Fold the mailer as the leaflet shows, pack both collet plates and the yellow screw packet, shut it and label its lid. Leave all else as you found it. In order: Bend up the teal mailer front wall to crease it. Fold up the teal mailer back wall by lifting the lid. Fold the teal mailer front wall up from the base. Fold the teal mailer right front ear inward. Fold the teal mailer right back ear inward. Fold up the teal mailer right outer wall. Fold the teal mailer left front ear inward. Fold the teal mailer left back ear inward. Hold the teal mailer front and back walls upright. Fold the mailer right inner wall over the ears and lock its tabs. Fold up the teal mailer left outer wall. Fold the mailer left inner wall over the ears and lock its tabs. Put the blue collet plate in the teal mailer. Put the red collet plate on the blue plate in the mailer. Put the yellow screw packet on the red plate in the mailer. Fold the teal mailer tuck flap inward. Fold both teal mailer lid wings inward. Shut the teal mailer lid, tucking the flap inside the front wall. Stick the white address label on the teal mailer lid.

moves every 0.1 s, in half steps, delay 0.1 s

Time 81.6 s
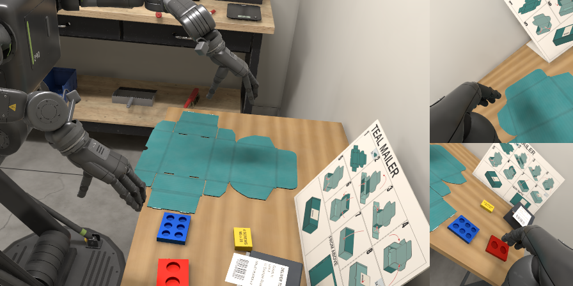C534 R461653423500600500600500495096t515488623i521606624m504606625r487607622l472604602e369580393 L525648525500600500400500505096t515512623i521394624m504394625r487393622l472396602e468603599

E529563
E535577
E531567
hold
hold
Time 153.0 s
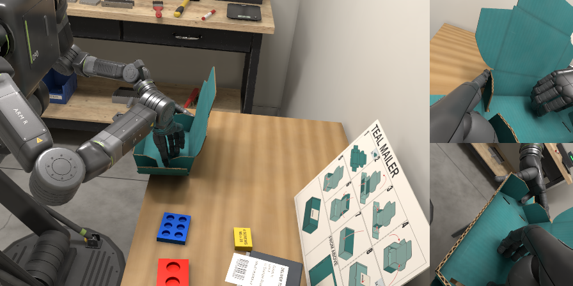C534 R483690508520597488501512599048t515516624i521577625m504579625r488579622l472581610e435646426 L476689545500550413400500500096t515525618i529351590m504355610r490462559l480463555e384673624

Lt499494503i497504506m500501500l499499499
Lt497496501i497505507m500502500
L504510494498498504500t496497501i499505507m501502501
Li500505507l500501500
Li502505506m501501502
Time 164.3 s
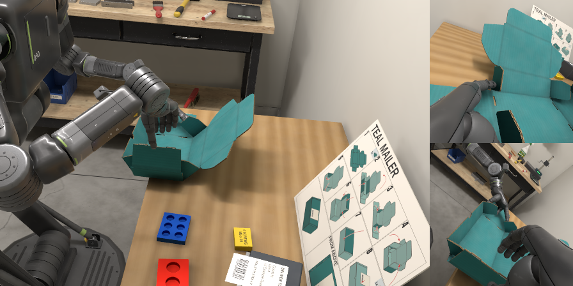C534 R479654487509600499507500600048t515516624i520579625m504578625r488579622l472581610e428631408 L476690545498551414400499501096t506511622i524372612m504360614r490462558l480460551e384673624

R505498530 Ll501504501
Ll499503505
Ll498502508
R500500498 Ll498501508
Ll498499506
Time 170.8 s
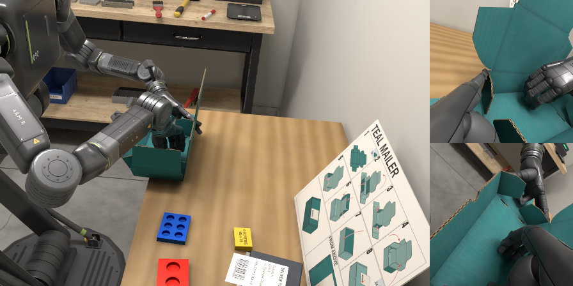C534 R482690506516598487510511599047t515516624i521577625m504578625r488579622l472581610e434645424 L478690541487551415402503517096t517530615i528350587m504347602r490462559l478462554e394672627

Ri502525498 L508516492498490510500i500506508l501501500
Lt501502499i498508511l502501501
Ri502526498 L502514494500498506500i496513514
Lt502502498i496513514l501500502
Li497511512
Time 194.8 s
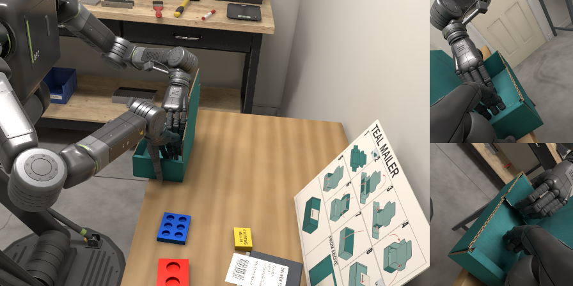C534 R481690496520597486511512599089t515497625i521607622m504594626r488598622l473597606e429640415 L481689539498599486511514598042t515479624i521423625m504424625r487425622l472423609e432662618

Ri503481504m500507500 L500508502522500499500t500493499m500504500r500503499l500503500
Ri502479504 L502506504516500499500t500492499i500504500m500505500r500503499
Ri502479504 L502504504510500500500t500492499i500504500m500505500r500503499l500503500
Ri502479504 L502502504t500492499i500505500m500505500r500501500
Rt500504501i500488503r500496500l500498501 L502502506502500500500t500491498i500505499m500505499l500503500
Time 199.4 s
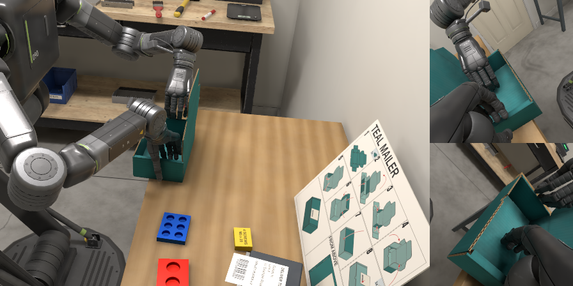C534 R483690497519597486510512599086t516496625i523598625m504597626r487598622l473596606e431640416 L485675546496600502511499599019t515470624i521437624m504436624r487434622l472433609e441654618

R580512502t499500500 L575510510502494500500i500492502m499494503
R588510508492498500500 L583510514
R591510510492496500500t498503501i499495501 L585510514502494500500
R589508512492496500500t498504501i499498501 L583508516i500496501m500496501
R585506514492496500500t498505501i499501500 L579508514502496500500i499497501m500497501
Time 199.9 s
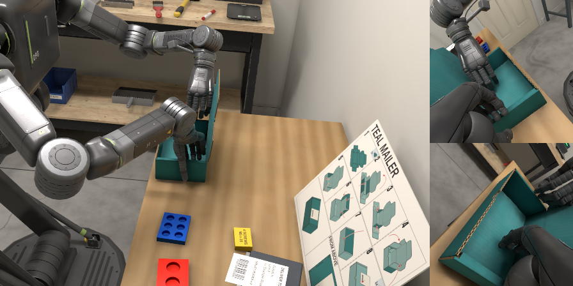C534 R502689498519597485507514599086t515493624i522590627m504597626r487598622l473596606e441639426 L502675549496600502508499600022t515470624i521433626m504434626r487434622l472433609e449649612

R577506512t499506501i499502500 L571508512502496500500i499498501l500499500
R565506511494498500500t499506500i499503499 L561508511502496500500i499499500m500498500
R542506506i499504499 L540508506i500499500m500498500
R522506505t499504500i499504499 Li500499500m500499500
Ri499506499 Li500500501
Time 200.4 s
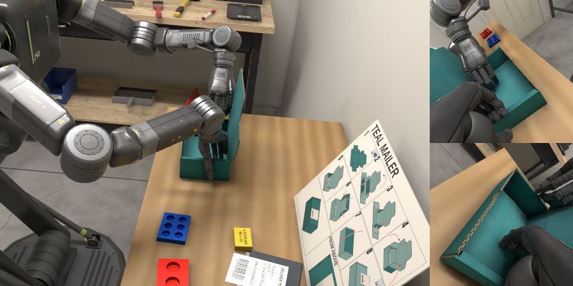C534 R515689500519597484505515599081t514499624i521592626m504597626r487598622l473596606e448637436 L514675551496600502506499600021t515470624i521434625m504434625r487435622l472432609e455643607

R502506500496500498500t500501500i500506499 Li500500501
Ri500506499 Li500501500m500499500
Rt500500501i500506499
Rt500499501 Lm500500501
R496494500500502502500t500497501i500506500m500502500r500501500l499503499 L500506502m500500501
R486462499506504506500t500492499i500508500m500508500r500507500l499507497 L502500498498498502500
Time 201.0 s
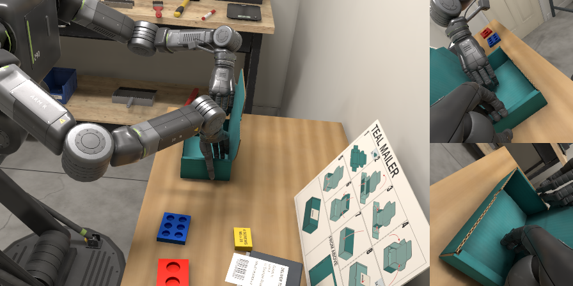C534 R515689500519597484505516599086t514496625i520598625m504597626r487598622l473596606e448637436 L514675551496600502506498600020t515470624i521436625m504435625r487435622l472432609e455643607

R476428499514508507500t501491498i501508499m500508500r500508500l499507496 L496490496498494498500i500499500
R468406494516510507500i501503499 L470476501498482490500
R461408488516512507500t501497499i501500500 L443462513499472480500m500499500
R456412470516522507500t501500500 L432448539499462480500t500501501
R456420452518536507500t500501500 L441442563497456486500m500500499
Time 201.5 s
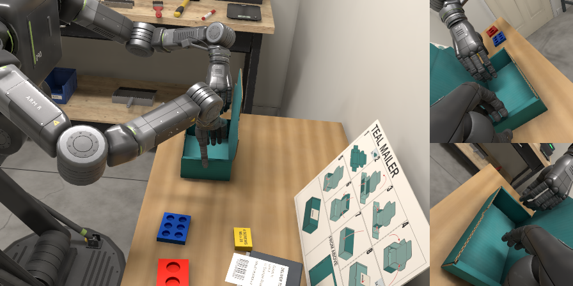C534 R509673499513599494512505599096t515488623i521606624m504605626r487606622l472601604e444633426 L509671552503600500493500600021t515470624i521435625m504434626r487434622l472432609e446648618

R467444434514550507500e444480423 L462454590498454496500t500501501
R478472427510556505500 L479474603498458504500t500501500
R486494423504560504500 L490490581498470506500
R486504425504560504500
R484508425504562504500
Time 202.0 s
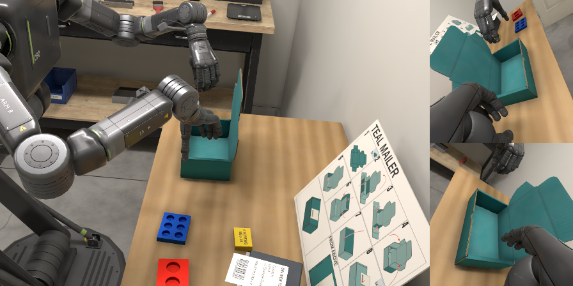C534 R502664484508600498551497586096t515489623i522605624m504605626r487606622l472601604e430630410 L502663571505600500462502593022t515471624i521435625m504434625r487435622l472432609e435647633

R484512423504562504500
R482514425504562504500 L498498498
R482514427504562502500
R482514429502562502500
R484514427502562504500
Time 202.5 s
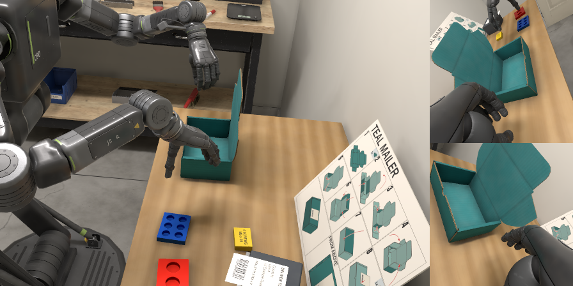C534 R499667466505600499587496550096t515488623i522605624m504605626r487606622l472601604e416629401 L502663571505600500462502592022t515472624i521435625m504434625r487435622l472432609e435647633

R484514427504560504500
R482514425504562504500
R482516425502562504500
R485514431502558502500
R490510450502540502500
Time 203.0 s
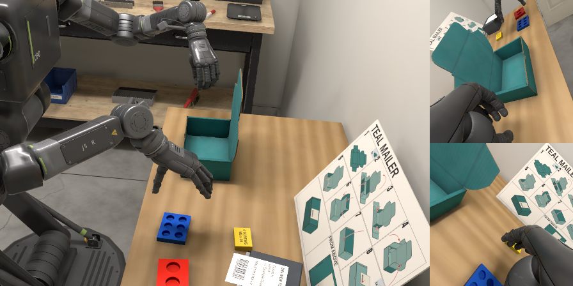C534 R495671448502600500600498502096t515488623i522605624m504605626r487606622l472601604e408627397 L502663571505600500462502592022t515472624i521435625m504434625r487435622l472432609e435647633

hold
R498498496500504500500
hold
hold
hold
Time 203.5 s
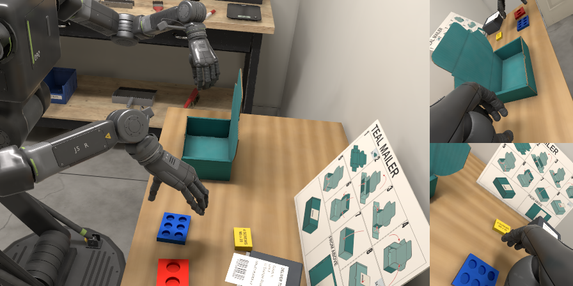C534 R494672443501600501599499489096t515488623i522605624m504605626r487606622l472601604e406627396 L502663571505600500462502592022t515472624i521435625m504434625r487435622l472432609e435647633

hold
R496498502 L496498504
R494496502
L496498504
hold
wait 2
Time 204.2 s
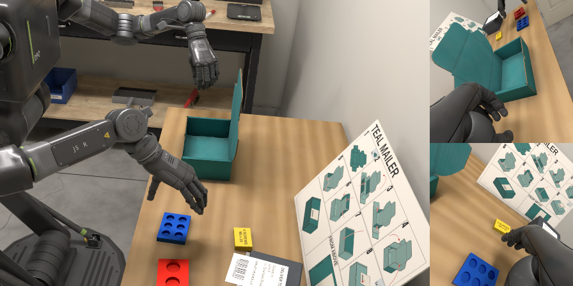C534 R493672443501600501599499489096t515488623i522605624m504605626r487606622l472601604e406627396 L502663571505600500462502592022t515472624i521435625m504434625r487435622l472432609e434647633

hold
Rr500498500
Ri501500500r500479500l500496502
Ri502500500m502501500r501448486l503467504
Rt500499500r503438456l507441485
Ri501501500r503457447l506445458
Rr502485459l505471455
Rl501495469
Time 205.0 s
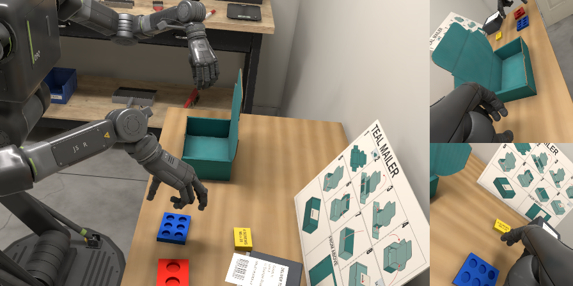C534 R493672443501600501599499489096t515487623i523606624m506606626r490540576l479539580e406627396 L502663571505600500462502592022t515472624i521435625m504434625r487435622l472432609e434647633

hold
R498504500t500503501i500497501m500498500r500500498
R498532498500502500500t500505501i500495501m500496499r500500499l500500498
R498564494e496514504
R500582494t500505501i500495501m500496500
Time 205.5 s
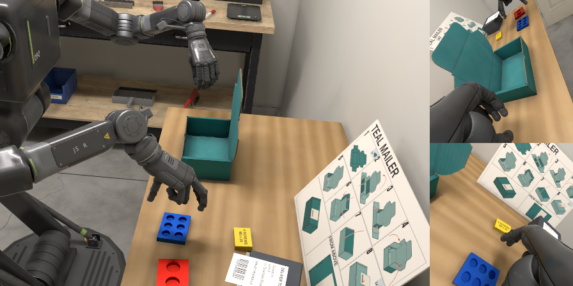C534 R493674443502600501599499489096t515490624i523603625m506604626r490540566l479539560e406627396 L502663571505600500462502592022t515472624i521435625m504434625r487435622l472432609e434647633

R500578494t500505501i500498500
R500564498t500510502i500495501m500495501r500500498l500501498
R498546500t500503501i500499500m500498500r500500499l501500500
R498526502t500498500r500500501
Rt500495499r500500501
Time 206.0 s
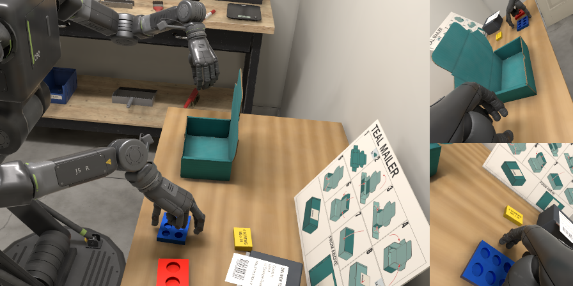C534 R493691442501600501599499488084t515499626i523597626m506598626r490540565l479539559e405633398 L502663571505600500462502592022t515472624i521435625m504434625r487435622l472432609e434647633

hold
hold
hold
Rt500504500i500496500m501494500
Rt500510500i500490500m501489500
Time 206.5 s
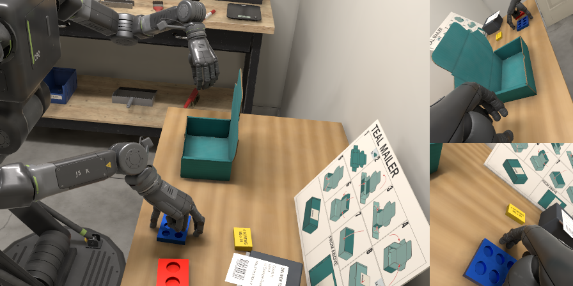C534 R493692442501600501599499488087t515495625i523597626m506598625r490540566l479539559e405633398 L502663571505600500462502592022t515472624i521435625m504434625r487435622l472432609e434647633

Rt500511500i500489500m500488500
Rt500510500i500490500m500489500
Rt500508500i500497500m500495500
Rt500497500i500497500m500496500
Rt500500499i500500499m500499500
Rt500507500i500497500m500495499r500500498l500501499
Rt501516500i500494500m500493499r500500497l500500497
